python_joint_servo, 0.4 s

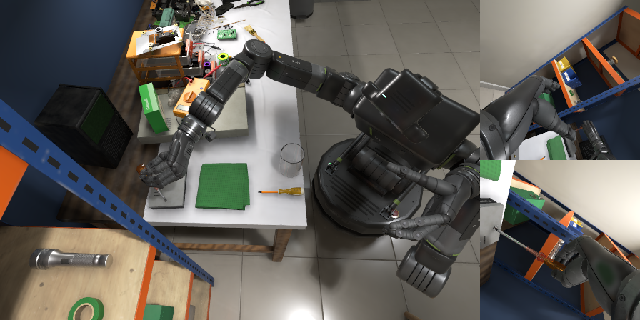R joints -28 130 73 76 81 -27 -61, 839 -339 947, 89 -41 -19, 40 91 -10, 15, tips 16 30 124, 21 60 125, 5 60 124, -13 59 121, -28 57 110. L joints 109 9 -11 136 27 -116 121, 529 98 1048, 57 -82 5, -82 -57 8, 96, tips 15 12 123, 21 -106 124, 4 -106 125, -13 -107 122, -28 -104 102. Torso joints 6. Camera 847 72 1530, -30 -42 -86, -74 67 -7
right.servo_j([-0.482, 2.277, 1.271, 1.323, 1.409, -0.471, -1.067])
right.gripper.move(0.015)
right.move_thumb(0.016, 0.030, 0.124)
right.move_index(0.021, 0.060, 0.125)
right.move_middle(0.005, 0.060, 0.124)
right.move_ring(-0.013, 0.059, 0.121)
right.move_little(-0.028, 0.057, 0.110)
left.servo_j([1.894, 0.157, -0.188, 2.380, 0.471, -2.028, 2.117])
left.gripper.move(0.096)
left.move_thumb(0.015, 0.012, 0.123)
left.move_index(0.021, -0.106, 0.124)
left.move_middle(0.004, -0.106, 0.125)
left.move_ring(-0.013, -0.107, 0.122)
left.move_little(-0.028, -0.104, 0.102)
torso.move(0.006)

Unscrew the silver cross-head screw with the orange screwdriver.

right.servo_j([-0.470, 2.408, 1.243, 1.346, 0.869, -0.766, -0.429])
right.gripper.move(0.000)
right.move_thumb(0.019, 0.073, 0.102)
right.move_index(0.020, 0.030, 0.109)
right.move_middle(0.005, 0.051, 0.120)
right.move_ring(-0.011, 0.054, 0.119)
left.servo_j([1.900, 0.156, -0.187, 2.378, 0.472, -2.031, 2.117])
torso.move(0.005)
